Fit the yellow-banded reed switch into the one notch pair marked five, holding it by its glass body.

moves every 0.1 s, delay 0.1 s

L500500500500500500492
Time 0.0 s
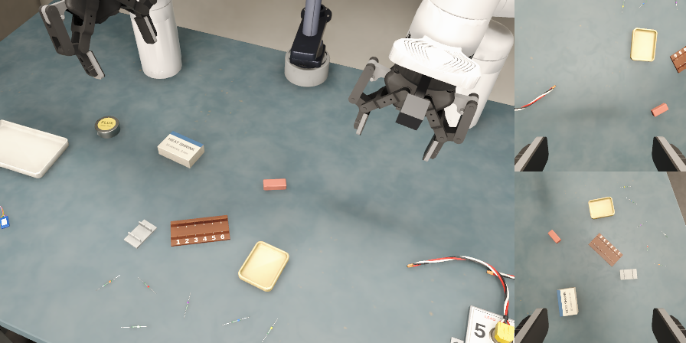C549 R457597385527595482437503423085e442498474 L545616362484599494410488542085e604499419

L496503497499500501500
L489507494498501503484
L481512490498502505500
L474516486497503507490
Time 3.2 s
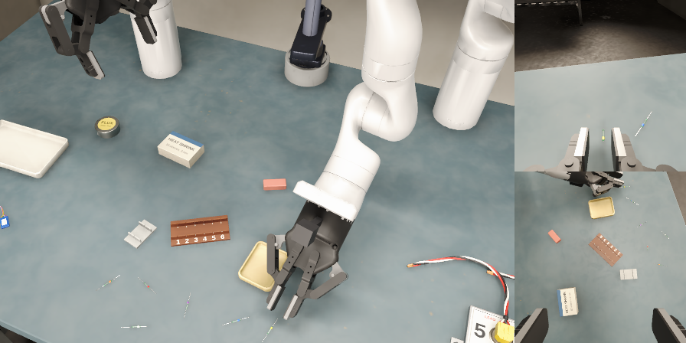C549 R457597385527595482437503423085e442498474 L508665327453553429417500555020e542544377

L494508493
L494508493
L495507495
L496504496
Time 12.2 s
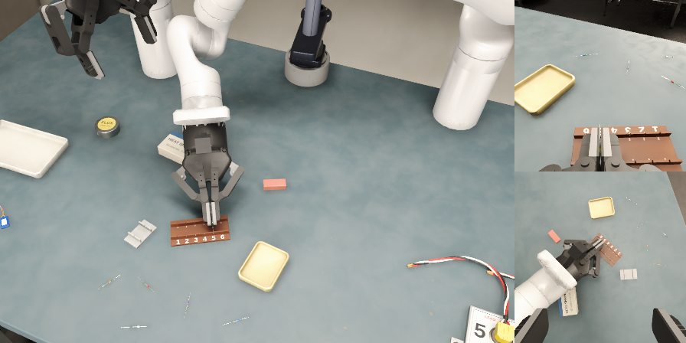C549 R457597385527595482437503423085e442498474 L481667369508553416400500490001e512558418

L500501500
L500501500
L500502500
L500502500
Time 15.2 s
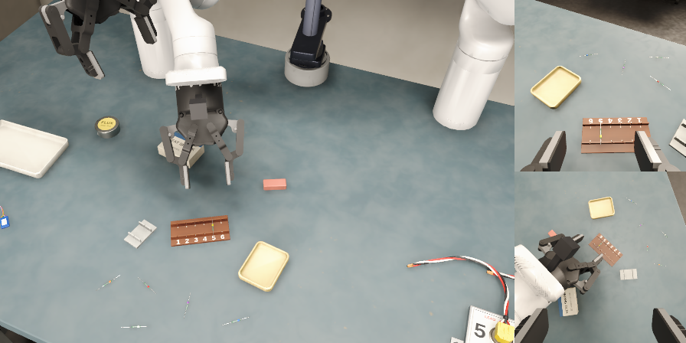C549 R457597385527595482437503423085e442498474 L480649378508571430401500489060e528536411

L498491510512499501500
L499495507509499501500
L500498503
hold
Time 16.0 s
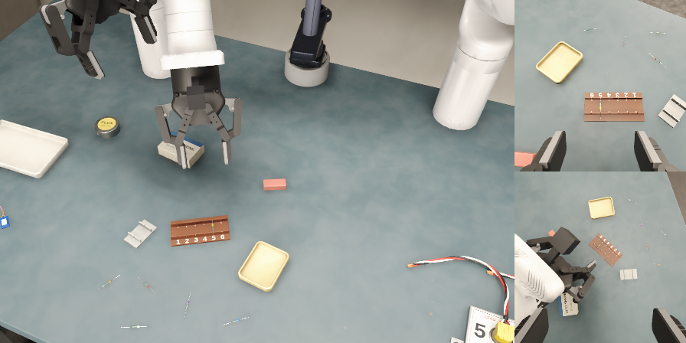C549 R457597385527595482437503423085e442498474 L479645382507582443401500488060e533533406

hold
hold
hold
hold
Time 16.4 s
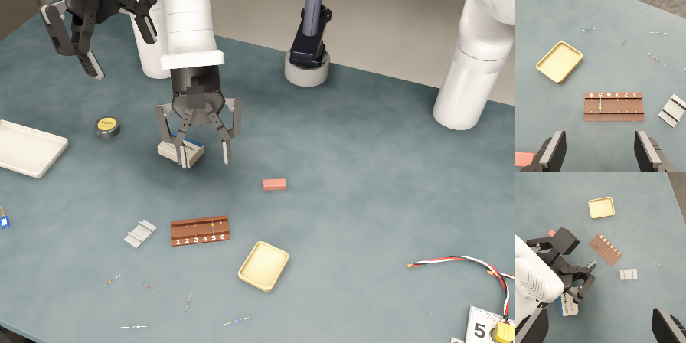C549 R457597385527595482437503423085e442498474 L479645382507582443401500488060e533533406

done
